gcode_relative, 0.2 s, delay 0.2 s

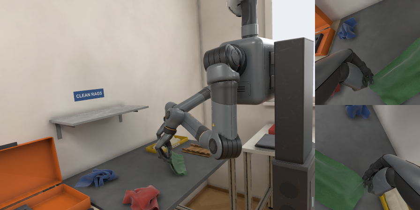R 559 -3 91, -21 -18 -96, 72 64 -27, 0, tips 17 45 121, 24 58 125, 6 56 124, -13 51 121. L 408 162 90, -21 -19 -96, -72 -64 28, 0, tips 17 -38 124, 24 -51 125, 6 -50 124, -13 -48 121. Base. Camera -297 928 502, 69 -71 -13, -72 -69 -8

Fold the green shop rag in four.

T1 G91 G1 X13.9 Y12.7 Z-17.2 A-2.6 B3.0 C0.0 S0.0
T2 G91 G1 X13.8 Y12.6 Z-17.7 A-2.5 B3.0 C0.1 S0.0
